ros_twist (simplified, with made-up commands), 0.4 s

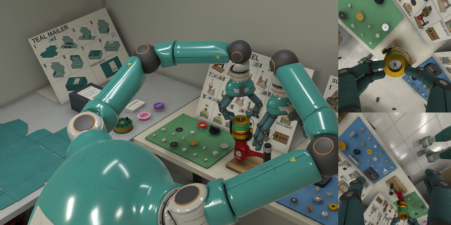R 482 -156 254, 1 0 -100, -90 43 0, 126, tips 0 -75 146, 12 74 147, -12 74 147. L 562 84 182, 0 0 -100, 79 -61 0, 36, tips 0 27 130, 12 -26 131, -12 -26 131. Base. Camera -536 -1011 1153, 51 69 -52, 77 -63 -8

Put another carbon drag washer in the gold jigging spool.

right_twist: {linear: {x: 0.000, y: 0.000, z: 0.000}, angular: {x: 0.00, y: 0.00, z: 0.00}}
right_gripper: {position: 0.126}
right_thumb: {thumb_x: 0.000, thumb_y: 0.000, thumb_z: 0.000}
right_index: {index_x: 0.000, index_y: 0.000, index_z: 0.000}
right_middle: {middle_x: 0.000, middle_y: 0.000, middle_z: 0.000}
left_twist: {linear: {x: -0.046, y: 0.121, z: 0.031}, angular: {x: 0.00, y: 0.00, z: 0.00}}
left_gripper: {position: 0.038}
left_thumb: {thumb_x: 0.000, thumb_y: 0.000, thumb_z: 0.000}
left_index: {index_x: 0.000, index_y: 0.000, index_z: 0.000}
left_middle: {middle_x: 0.000, middle_y: 0.000, middle_z: 0.000}
cmd_vel: {linear: {x: 0.000, y: 0.000}, angular: {z: 0.000}}
